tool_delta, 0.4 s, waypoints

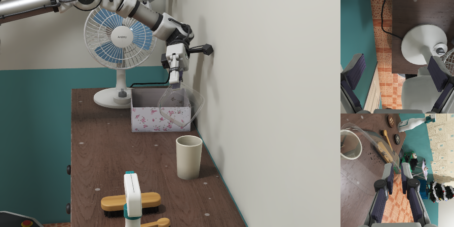R 25 499 1507, -6 38 -92, -31 -89 -35, 12. L -82 476 2195, 0 100 0, 16 0 -99, 96. Camera 1551, 1 37 93, 100 -2 0

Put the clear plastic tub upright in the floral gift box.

R462474417548482514488 L500500500500500500500
